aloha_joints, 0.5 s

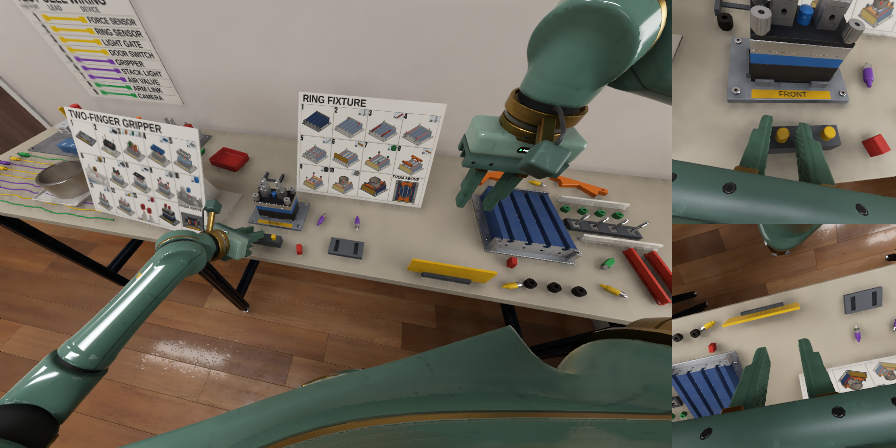R joints 109 74 -81 137 -117 128 -135, 307 -293 295, 0 0 -100, 43 90 0, 31. L joints 29 33 -43 104 51 -56 -159, 526 110 47, 59 -49 -64, -63 -78 1, 25. Torso joints 374. Base. Camera 126 -19 553, 59 -15 -80, -25 -97 0
[0.505, 0.585, -0.748, 1.814, 0.895, -0.976, -2.776, 0.22, 1.897, 1.294, -1.416, 2.385, -2.042, 2.228, -2.360, 0.28, 0.374, 0.000, 0.000, 0.000]

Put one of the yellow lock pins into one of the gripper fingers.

[0.505, 0.586, -0.749, 1.813, 0.897, -0.973, -2.778, 0.00, 1.897, 1.293, -1.416, 2.385, -2.042, 2.228, -2.359, 0.28, 0.374, 0.000, 0.000, 0.000]
